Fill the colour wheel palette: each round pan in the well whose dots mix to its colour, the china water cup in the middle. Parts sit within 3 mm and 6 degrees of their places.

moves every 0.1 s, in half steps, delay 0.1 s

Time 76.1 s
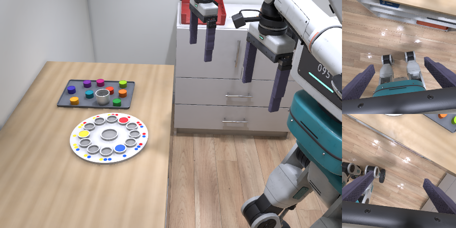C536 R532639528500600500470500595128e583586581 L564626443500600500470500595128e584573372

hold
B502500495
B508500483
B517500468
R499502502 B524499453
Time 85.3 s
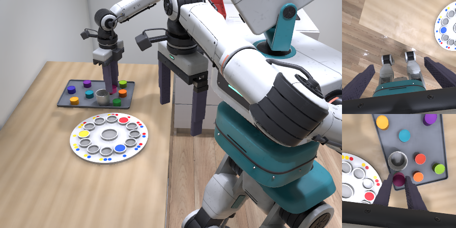C536 R454681531500600501542499591030e516590566 L512626418500600500450500586128e547573353

R550502410
R550504410
R549508412
R544514419
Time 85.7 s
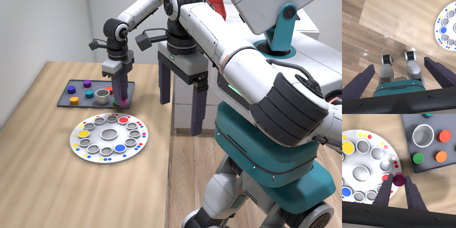C536 R465681511500600501542499591030e512593565 L512626418500600500450500586128e547573353

R539520429
R526522453
R513522476
R506514492
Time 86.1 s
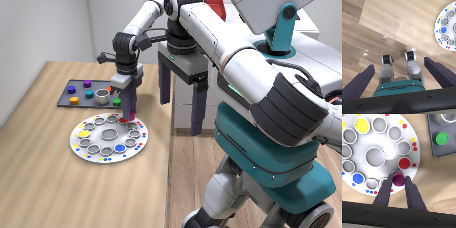C536 R472685496500600501542499591030e503603563 L512626418500600500450500586128e547573353

hold
hold
hold
R500512500
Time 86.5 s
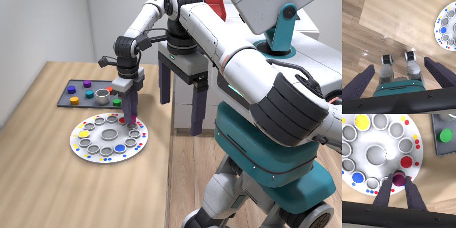C536 R473687495500600500542500591030e502605563 L512626418500600500450500586128e547573353

R500524500
R500528500
R500524500
R500516500
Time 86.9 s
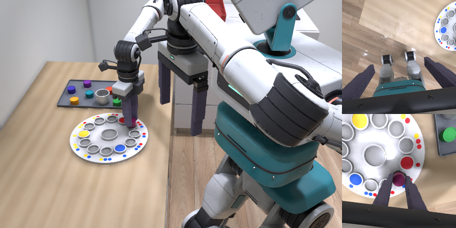C536 R473691495500600500542500591030e502606563 L512626418500600500450500586128e547573353

R498510500500502500512
hold
hold
hold
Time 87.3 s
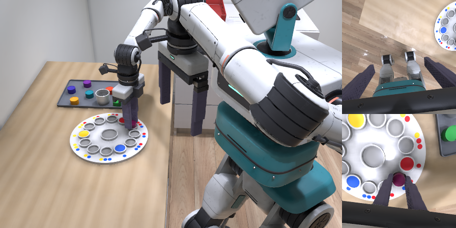C536 R473694496500600500543500591036e501607562 L512626418500600500450500586128e547573353

hold
hold
R502488500
R499474502
R490460517
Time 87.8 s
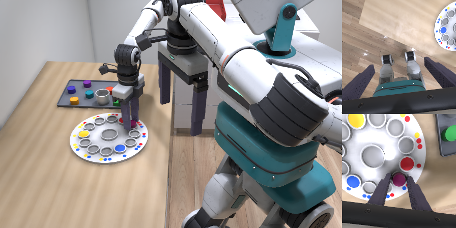C536 R473693496500600500543500590042e501607563 L512626418500600500450500586128e547573353

R482456535
R469466561500498500500
R459480580e549442509
R454490589e545458508
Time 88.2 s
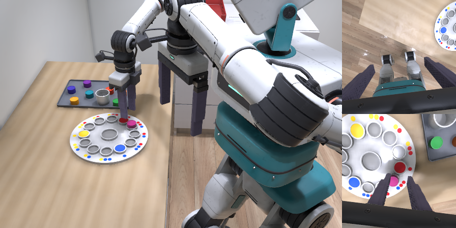C536 R469685503500600500542500591042e508596564 L512626418500600500450500586128e547573353

R454498591e534470504
R457504586e524484505
R460508575
R473510552
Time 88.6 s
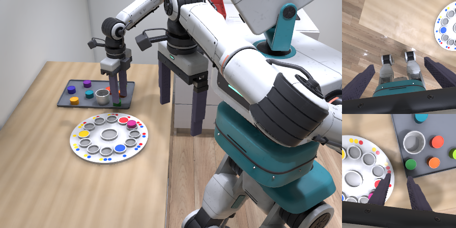C536 R460684523500600500542500591042e516589565 L512626418500600500450500586128e547573353

R485512530
R495508514
R499504504
hold
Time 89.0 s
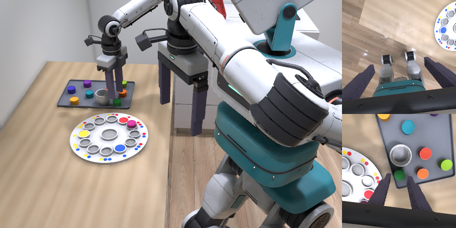C536 R456686531500600500542500591042e516590565 L512626418500600500450500586128e547573353

hold
R500518500
R500536500
R500540500
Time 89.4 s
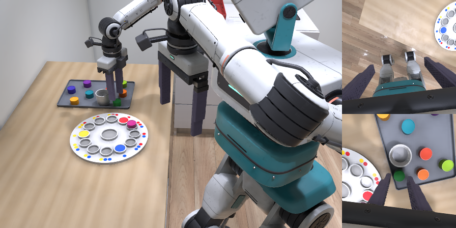C536 R456689531500600500542500591042e516590565 L512626418500600500450500586128e547573353

R500532500
R500520500
R500508500500500500460
R500502500500500500460
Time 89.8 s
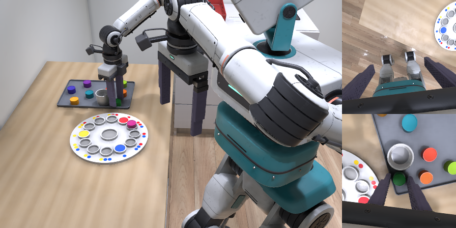C536 R456695531500600500542500591042e513592565 L512626418500600500450500586128e547573353

R500502500500500500460
R500502500498500500461
hold
R500502500500500500500
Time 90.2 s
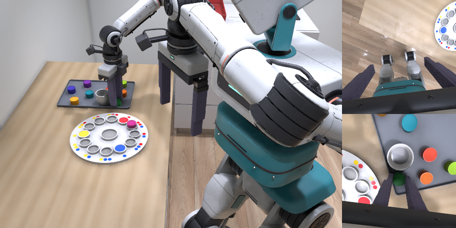C536 R456695531500600500542500591030e513592565 L512626418500600500450500586128e547573353

hold
hold
hold
R500488498
R499474494
